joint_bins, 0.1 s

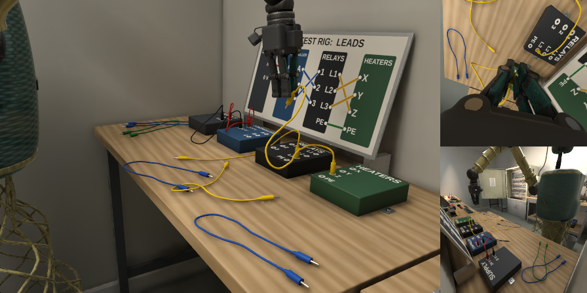R joints 151 13 -5 104 -24 -45 82, 724 -400 1089, 3 -14 -99, 97 24 0, 11. Torso joints 651. Base. Camera 194 -1133 1230, 42 86 -30, 90 -44 0

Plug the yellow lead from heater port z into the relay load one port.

118 119 131 118 114 125 151 0 128 128 128 128
